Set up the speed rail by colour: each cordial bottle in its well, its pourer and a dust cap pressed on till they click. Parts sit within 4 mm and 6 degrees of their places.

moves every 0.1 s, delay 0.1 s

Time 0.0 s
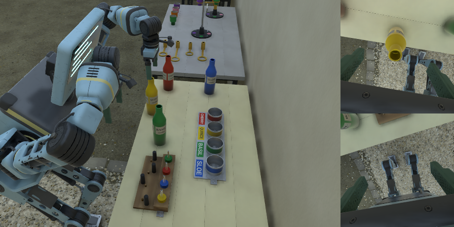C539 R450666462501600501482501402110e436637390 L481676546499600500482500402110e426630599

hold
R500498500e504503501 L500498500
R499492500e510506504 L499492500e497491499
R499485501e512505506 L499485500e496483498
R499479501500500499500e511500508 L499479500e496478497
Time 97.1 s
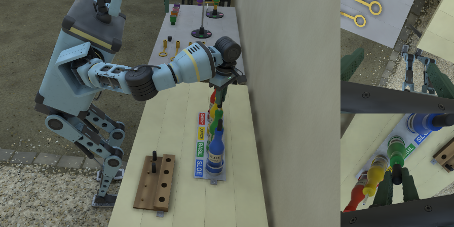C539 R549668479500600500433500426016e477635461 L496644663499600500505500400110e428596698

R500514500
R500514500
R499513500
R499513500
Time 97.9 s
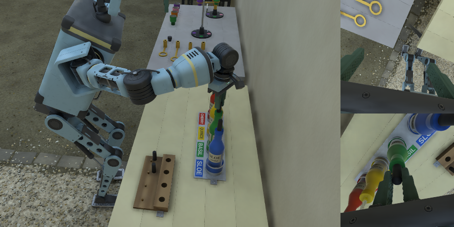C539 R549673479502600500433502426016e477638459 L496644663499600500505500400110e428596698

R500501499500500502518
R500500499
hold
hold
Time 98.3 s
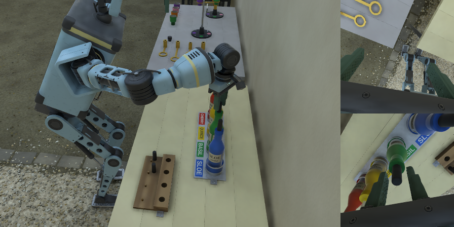C539 R549673479500600500433501426034e477638459 L497644663499600500505500400110e428596698

R500499500
hold
hold
hold
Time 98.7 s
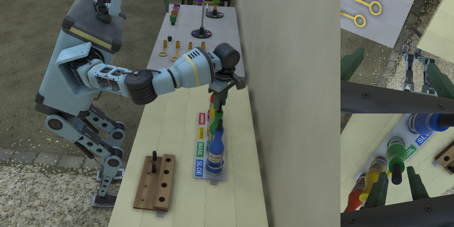C539 R549673479500600500433500426034e477638459 L496644663499600500505500400110e428596698

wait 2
R500485500
R498472500
R485477501
R470492499e478498478
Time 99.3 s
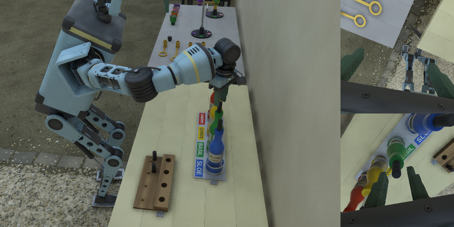C539 R548665479500600500433501426034e476635459 L496644663499600500505500400110e428596697

R461510494e470507469
R458525491e466514467
R459532488
R461533487
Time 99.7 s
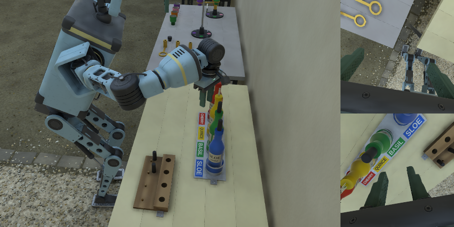C539 R531671477501600500433500426034e461640445 L496644663499600500505500400110e428596697

R463535484
R465535482
R466535480
R467535479
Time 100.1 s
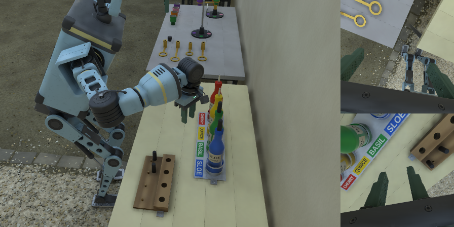C539 R517685470501600500433500426034e449646438 L496644663499600500505500400110e428596698

R468535478
R468534477
R468533476
R469533475
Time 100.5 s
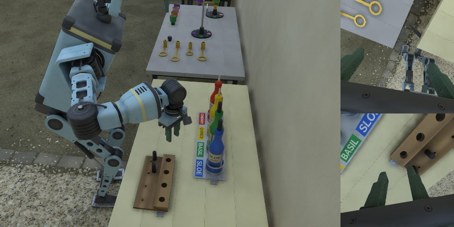C539 R501702459501600500433500426034e426654431 L496644663499600500505500400110e428596698

R471530477
R474526481
R479520486e476506500 Le501500500
R485513491
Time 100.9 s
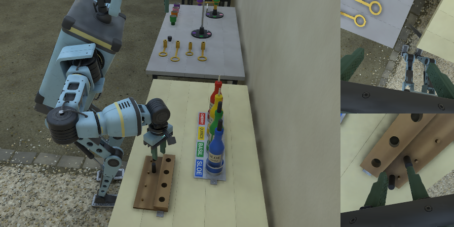C539 R488715450500600500433500426034e412657431 L496644663499600500505500400110e428596698

R493506496
hold
hold
R500512500
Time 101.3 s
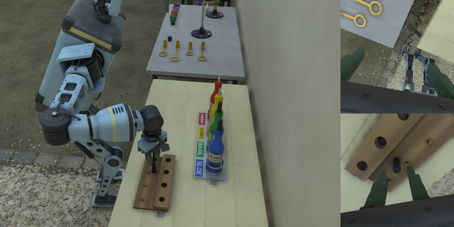C539 R485717448501600500433500426034e410657431 L496644663499600500505500400110e428596698

R500523500
R500522500
R500515500501499500500
R500507500
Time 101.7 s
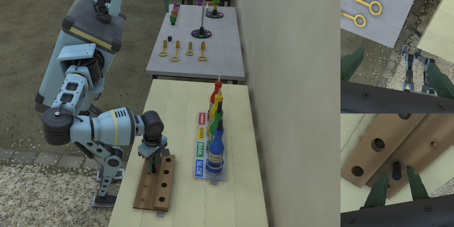C539 R485725448500600500433500426034e412657431 L496644663499600500505500400110e428596698

R500502500500500500500
hold
R500500500500500500466
hold
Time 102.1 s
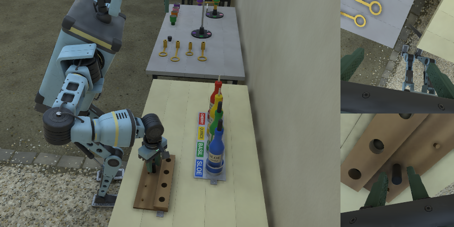C539 R485726448500600500433500426028e412657431 L496644663499600500505500400110e428596698

hold
hold
hold
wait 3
R501487500
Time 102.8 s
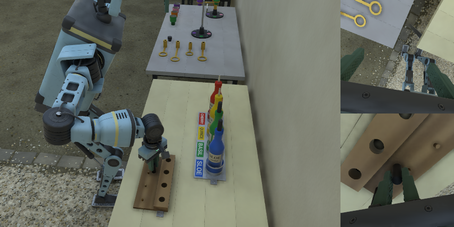C539 R485726448500600500433500426017e412657431 L496644663499600500505500400110e428596698

R502474501
R509466508
R518462515
R525461521
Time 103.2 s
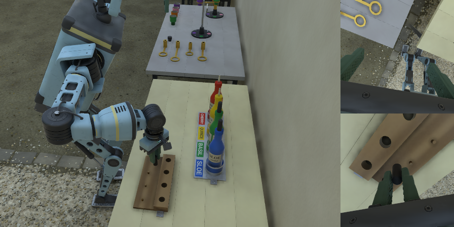C539 R489712452501600500433501426017e415656431 L496644663499600500505500400110e428596698

R528462524
R530463526
R530464526
R531465526
